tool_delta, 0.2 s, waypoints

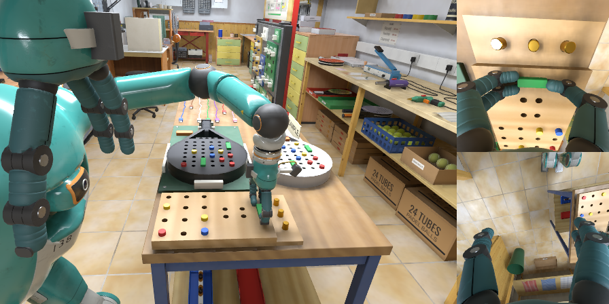R -123 136 220, 0 100 0, 4 0 100, 126, tips 0 -75 146, 12 74 147, -12 74 147. L 94 432 553, 0 100 1, 7 1 -100, 38, tips 0 28 129, 12 -28 130, -12 -27 130. Base. Camera 445, 2 44 90, 100 -4 0

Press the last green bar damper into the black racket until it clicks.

L500500497500500500485t500495498i500504499m500504499
